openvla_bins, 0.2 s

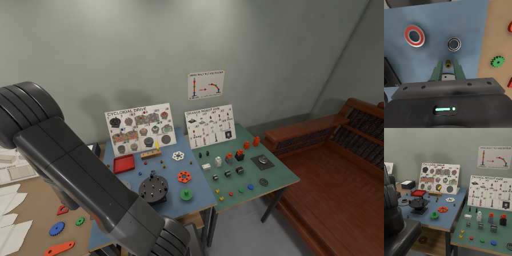R -377 388 692, 0 81 58, -94 19 -27, 26. Base. Camera 740, 0 -81 -58

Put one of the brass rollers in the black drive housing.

128 129 128 128 128 128 1 128 128 128
